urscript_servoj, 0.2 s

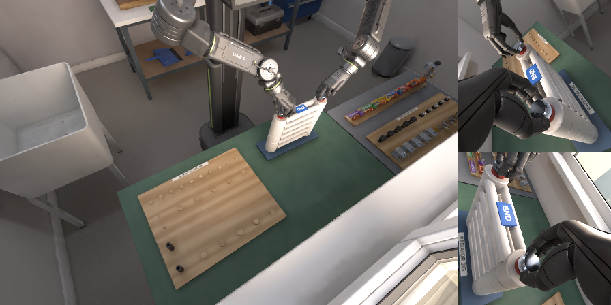R joints 86 43 -119 108 45 -32 51, 497 -107 1033, -1 0 -100, 76 65 -1, 23, tips 12 21 104, 20 56 105, 5 56 105, -8 36 47, -18 35 43. L joints 81 39 -109 87 118 -38 -58, 505 94 1032, 0 0 -100, -5 100 0, 23, tips 13 -22 104, 20 -57 106, 5 -56 106, -9 -36 47, -19 -35 43. Torso joints 927. Base. Camera 885 -583 1642, -46 29 -84, 51 86 2
servoj([1.5088, 0.7569, -2.0766, 1.8802, 0.7860, -0.5529, 0.8824]) # right
rq_move(183) # right
set_thumb([0.012, 0.021, 0.104]) # right
set_index([0.020, 0.056, 0.105]) # right
set_middle([0.005, 0.056, 0.105]) # right
set_ring([-0.008, 0.036, 0.047]) # right
set_little([-0.018, 0.035, 0.043]) # right
servoj([1.4147, 0.6724, -1.9106, 1.5255, 2.0563, -0.6688, -1.0102]) # left
rq_move(184) # left
set_thumb([0.013, -0.022, 0.104]) # left
set_index([0.020, -0.057, 0.106]) # left
set_middle([0.005, -0.056, 0.106]) # left
set_ring([-0.009, -0.036, 0.047]) # left
set_little([-0.019, -0.035, 0.043]) # left
set_torso([0.927])
set_base([0.000, 0.000, 0.0000])

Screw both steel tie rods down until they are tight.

servoj([1.3497, 0.7229, -1.8928, 1.9586, 0.5409, -1.0161, 1.4280]) # right
rq_move(231) # right
set_thumb([0.017, 0.041, 0.098]) # right
set_index([0.019, 0.047, 0.103]) # right
set_middle([0.005, 0.048, 0.102]) # right
set_ring([-0.009, 0.036, 0.047]) # right
servoj([1.3541, 0.5470, -1.7965, 1.2827, 2.1794, -1.0691, -1.5489]) # left
rq_move(231) # left
set_thumb([0.015, -0.039, 0.099]) # left
set_index([0.019, -0.046, 0.103]) # left
set_middle([0.005, -0.047, 0.102]) # left
set_little([-0.018, -0.036, 0.043]) # left
set_base([0.000, 0.000, -0.0005])
